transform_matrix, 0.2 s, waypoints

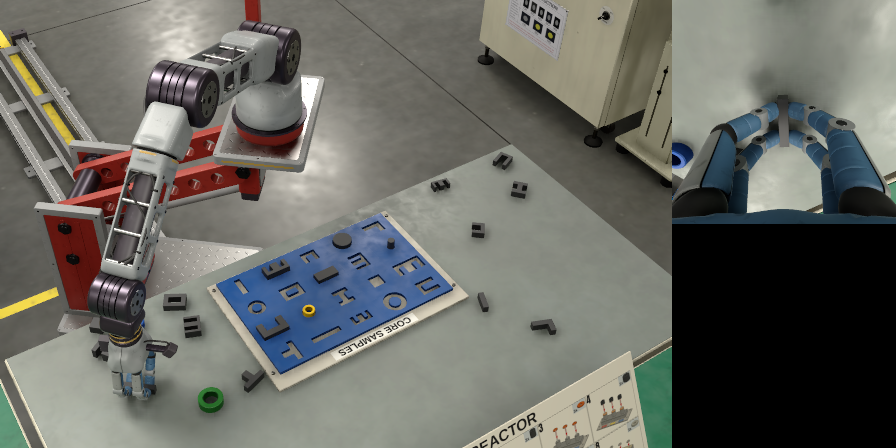R 151 -699 18, 1 0 -100, 1 -100 0, 7, tips 18 -12 146, 18 11 146, -18 11 146, -18 -11 146. Base. Camera 644 -1684 1443, -9 72 -69, 99 13 1
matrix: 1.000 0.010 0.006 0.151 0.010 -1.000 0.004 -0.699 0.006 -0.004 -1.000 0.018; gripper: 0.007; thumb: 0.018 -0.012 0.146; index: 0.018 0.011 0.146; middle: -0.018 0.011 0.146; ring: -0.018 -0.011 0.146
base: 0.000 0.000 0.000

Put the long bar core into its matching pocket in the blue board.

matrix: 1.000 0.010 0.006 0.151 0.010 -1.000 0.004 -0.699 0.006 -0.004 -1.000 0.020; gripper: 0.000; thumb: 0.018 0.001 0.139; index: 0.018 -0.009 0.136; middle: -0.018 -0.009 0.136; ring: -0.018 0.009 0.135
